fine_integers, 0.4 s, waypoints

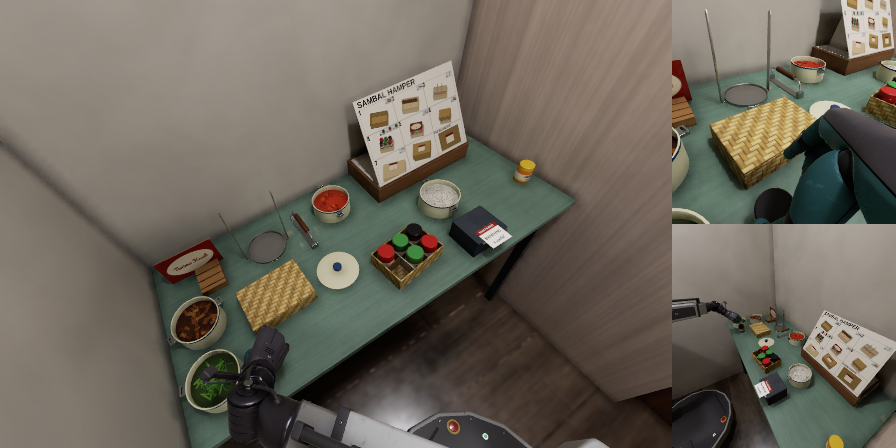R 671 138 128, 51 17 -84, 33 -94 1, 40, tips 15 7 122, 15 88 122, 7 36 87, -9 31 78, -18 32 70. Base. Camera 320 120 847, 49 -40 -77, -72 -68 -11
67081,13798,12781,-28944,-4949,-8553,4031,1463,664,12226,1487,8801,12236,668,3589,8659,-909,3139,7822,-1836,3187,6996,0,0,0

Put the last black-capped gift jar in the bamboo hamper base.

67129,13643,7014,-28766,-4968,-8482,3989,1459,655,12224,1482,8821,12259,668,3591,8669,-919,3131,7763,-1780,3195,7054,3,-1,-1
